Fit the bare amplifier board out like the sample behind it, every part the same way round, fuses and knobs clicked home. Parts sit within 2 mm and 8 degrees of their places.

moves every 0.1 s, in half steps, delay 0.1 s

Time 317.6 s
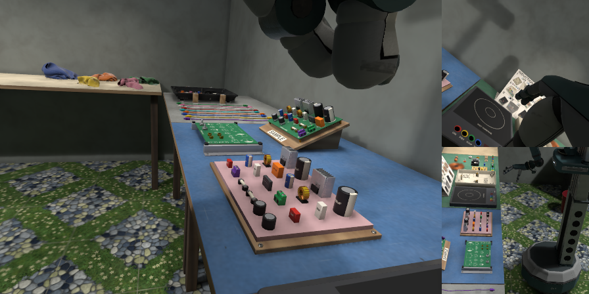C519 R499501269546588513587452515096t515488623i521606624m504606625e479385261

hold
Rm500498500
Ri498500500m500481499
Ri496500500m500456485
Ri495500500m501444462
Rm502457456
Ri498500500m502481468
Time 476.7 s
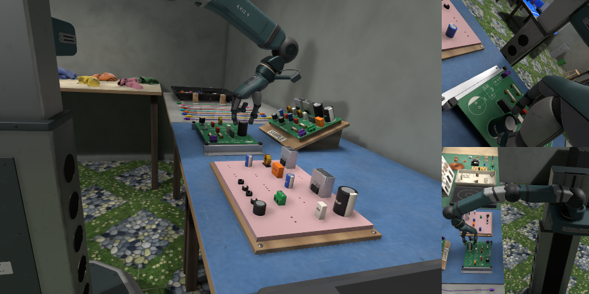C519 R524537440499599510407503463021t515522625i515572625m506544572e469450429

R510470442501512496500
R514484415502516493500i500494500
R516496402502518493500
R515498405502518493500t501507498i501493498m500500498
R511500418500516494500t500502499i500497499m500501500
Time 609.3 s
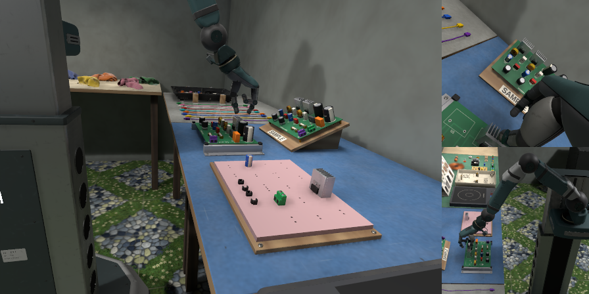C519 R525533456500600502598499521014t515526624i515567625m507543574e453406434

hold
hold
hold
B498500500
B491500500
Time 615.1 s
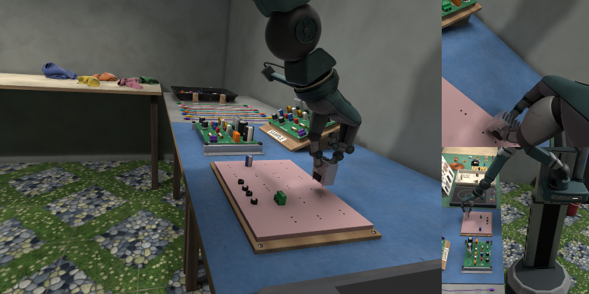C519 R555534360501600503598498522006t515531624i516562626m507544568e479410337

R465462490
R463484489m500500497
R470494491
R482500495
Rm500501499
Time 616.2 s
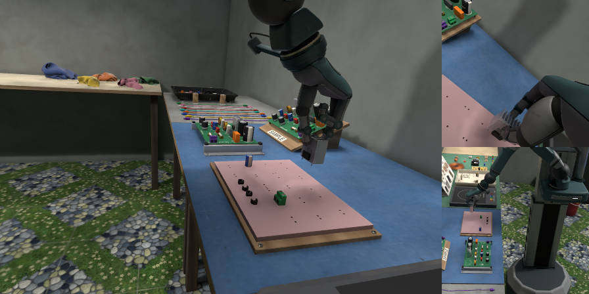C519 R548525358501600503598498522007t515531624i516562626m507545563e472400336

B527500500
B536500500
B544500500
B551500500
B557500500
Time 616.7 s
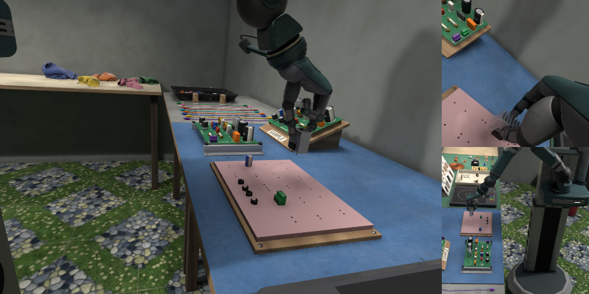C519 R544525373501600503598498522007t515531624i516562626m507545563e469400350

B562500500
B566500499
B569500499
B572500500
B572500500
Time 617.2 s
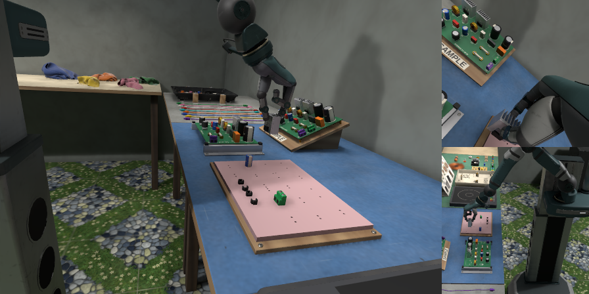C519 R535525408501600503598498521007t515531624i516562626m507545563e459400389

B572500500
B569500500
B566500500
B562500499
B557500499
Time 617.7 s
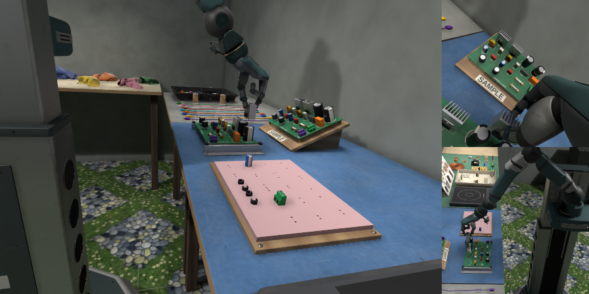C519 R526525444501600503598498521007t515531624i516562626m507545563e450400424

B550500500
B543500500
B535500500
B527500500
B517500500
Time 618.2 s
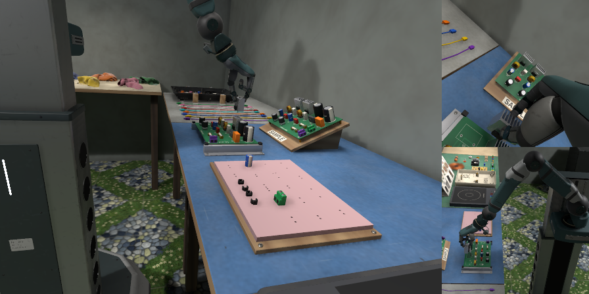C519 R521525467501600502598498521007t515531624i516562626m507545563e445400445

B508500500
hold
hold
hold
hold
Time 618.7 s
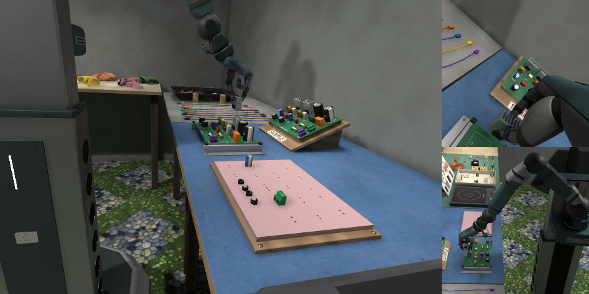C519 R520525470501600503598498521007t515531624i516562626m507545563e444400447

R497506499
R493512498
R489526497500498500500
R487536498
R489544499
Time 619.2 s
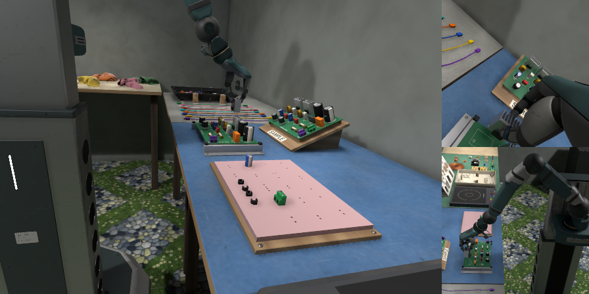C519 R518529469501600502598498522007t515531624i516562626m507545563e446402447

R494542500
R497534499
R499522498
R500510500
R500506500
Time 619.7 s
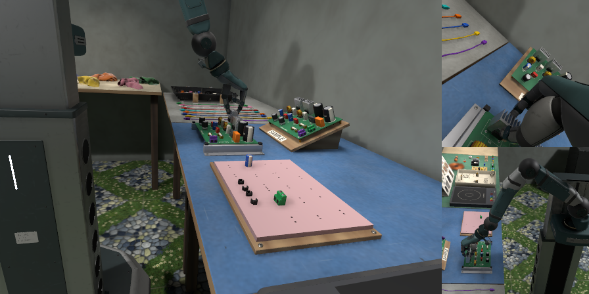C519 R517537469501600502598498522007t515531624i516562626m507545563e450407448

hold
hold
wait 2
R497500499
R497502499499500498500
hold
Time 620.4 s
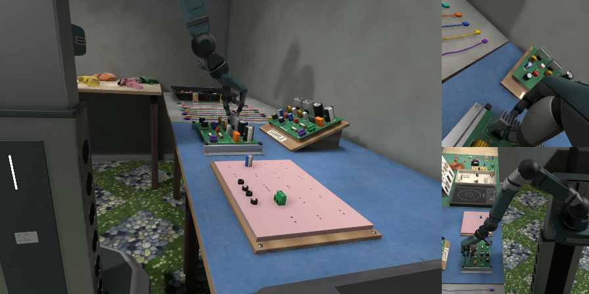C519 R517538469501600502598498522007t515531624i516562626m507545563e450408448

R500504500500500500500
R500504500
hold
hold
R500502500
hold
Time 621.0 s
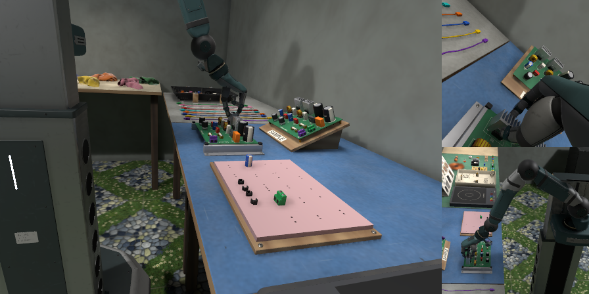C519 R517539469502600502598498522007t515531624i516562626m507545563e451408448

R500504500
R500504500t501509497i501491497
Rt500503499i500497499
Rt500499500i500501500
Rt500497500i500503500
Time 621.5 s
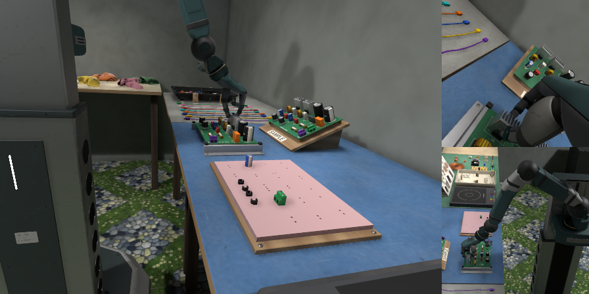C519 R517540469502600502598498522008t515531624i515563626m507545563e451409449

Rt500495500i500505500
hold
Rt500498500m500499503
Rm500500506
R500498500m500498507
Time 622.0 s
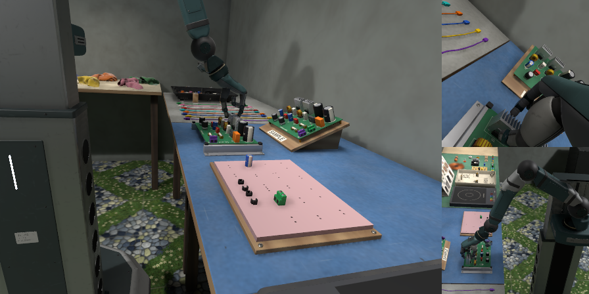C519 R517540469502600502598498522015t515526624i515568626m507544566e451409449

R500492500i500499500m499500506
R500482500499498498500m499500505
R498470501494492496500
R499462503489482491500
R497472503477468482500m500500502
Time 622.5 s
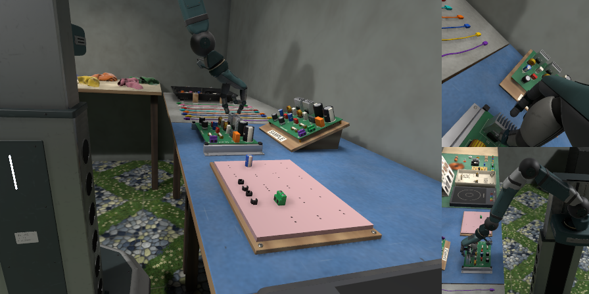C519 R517535469504600500596496526014t515526624i515568626m506543573e449406448

R495488504469456474500
R493498504463448470500
R494502506458448467500
R493504504457450466500
R493504504460456467500
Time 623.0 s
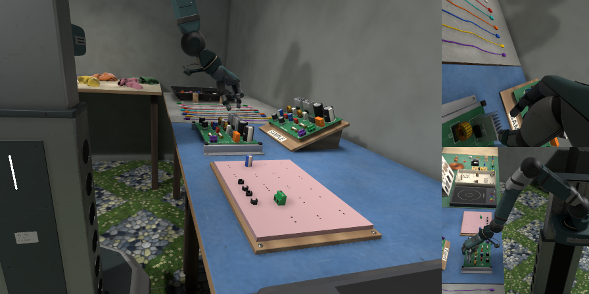C519 R517532469534591477575489566014t515526624i515567626m506543574e447404450

R494504502465464471500
R494504502470472478500t500501500i500498500
R496502501478480484500t500504499i500495499m500500499
R498502501486488490500t500503500i500497500m500501500
Rt500504499i500495499m500500499
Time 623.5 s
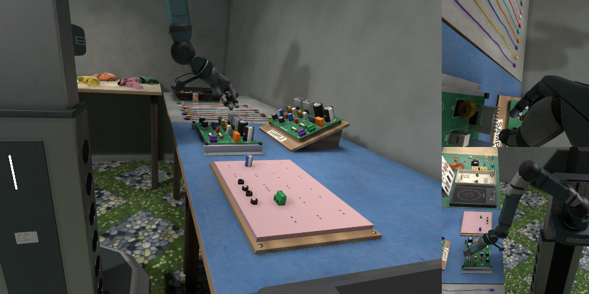C519 R517533469560573467552496586010t515529624i515564625m506543574e449408453

Rt500501500i499500500m500500501
R500500500500500500500i500501500
Rt500499501
Ri500501500
B500500494
B500500484
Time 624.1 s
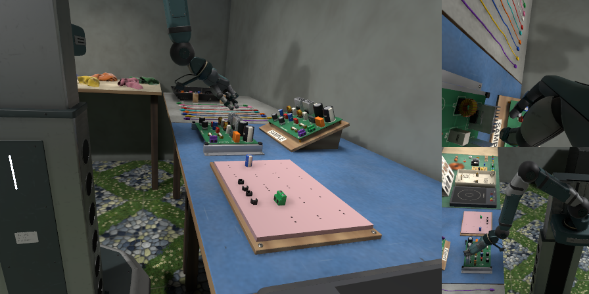C519 R517533469560572467551497586010t515529625i515564625m506543575e449408453

B500500471
B500500460
R501500497 B500500450
B500500441
B501500433
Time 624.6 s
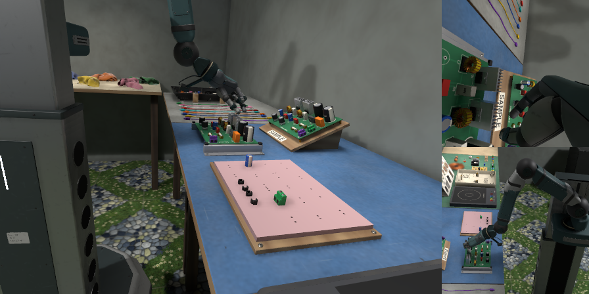C519 R523533451555572459562497578010t515529625i515564625m506543575e453408445

B501500427
B500500423
B500500421
B500500419
B500500420
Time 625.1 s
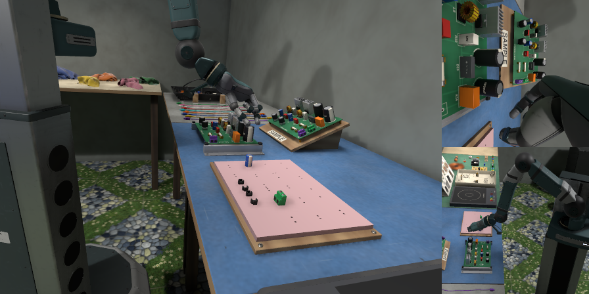C519 R527533408540572444583497556010t515529625i515564625m506543575e459408422

B500500423
R499500498 B501500429
B501500435
B500500442
B500500451
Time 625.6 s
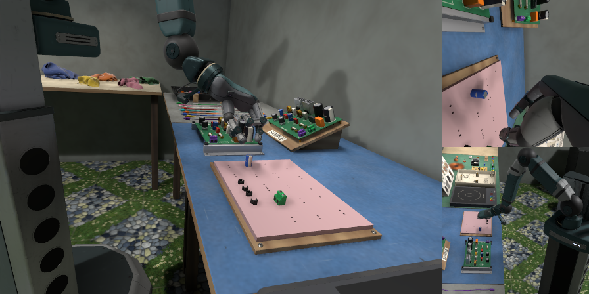C519 R521533375526572436594497535010t515529625i515564625m506543575e458408407

B500500462
R501498502 B500500473
B500500485
R501500502
hold
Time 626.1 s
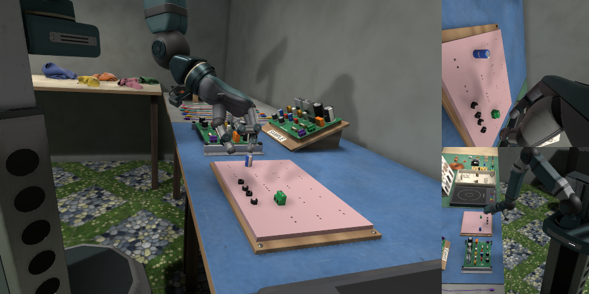C519 R515533361519572434597497525010t515529625i515564625m506543575e456408397

hold
hold
R507498496
R516498491
R527496481
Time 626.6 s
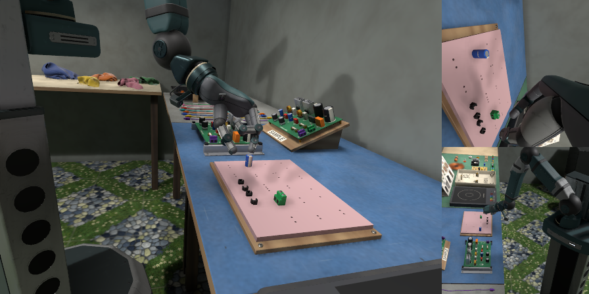C519 R517533361519572434597497525010t515529625i515564625m506543575e456408397

R541494472
R555494463500502500500
R562494459
R553504464
R540516474
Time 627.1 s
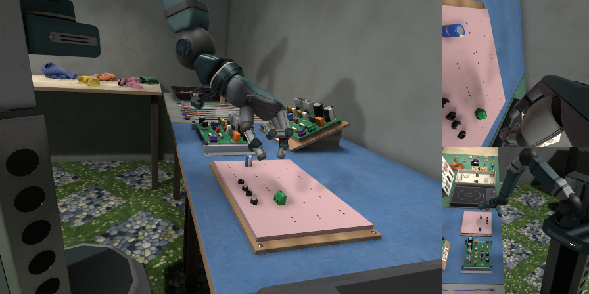C519 R529531352519572434597497524010t515529625i515564625m506543575e458412396

R521520487
R507518496
R500510500499500498500
hold
hold
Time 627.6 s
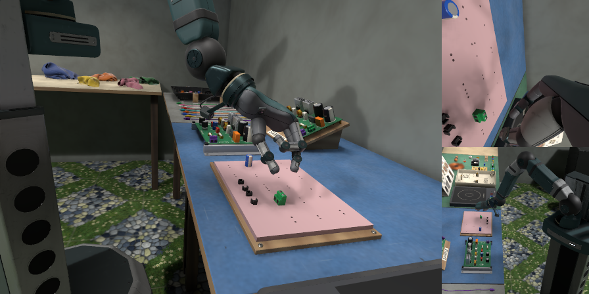C519 R533535350519572433597496523010t515529625i515564625m506543575e460417394

hold
R501506502
R499516503
R499530503
R499542503498498501500
R500548500
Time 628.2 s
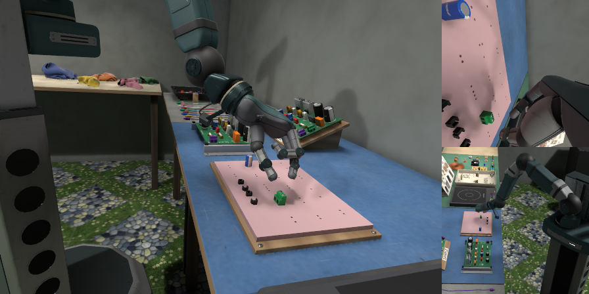C519 R533540350519572433597496524010t515529625i515564625m506543575e461420393

R500546500
R498534501
R499522503
R501510502
hold
